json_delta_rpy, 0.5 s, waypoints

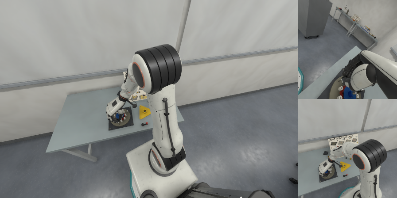R 449 159 110, -2 4 -100, 0 100 4, 5, tips 22 54 177, 33 80 178, 9 80 177, -15 61 80, -31 59 72. Camera 9 121 804, 56 -30 -77, -47 -88 0

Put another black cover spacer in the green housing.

{"arm": {"position": {"x": 4.2, "y": 9.7, "z": -3.5}, "rotation": {"roll": 0.9, "pitch": -0.6, "yaw": -0.3}, "grip": 0.00, "thumb": {"thumb_x": 0.9, "thumb_y": 8.6, "thumb_z": -2.4}, "index": {"index_x": -1.0, "index_y": -4.7, "index_z": -1.7}, "middle": {"middle_x": -0.2, "middle_y": -3.7, "middle_z": -1.7}, "ring": {"ring_x": -0.3, "ring_y": 0.4, "ring_z": -0.5}, "little": {"little_x": 0.6, "little_y": -0.1, "little_z": 0.0}}}
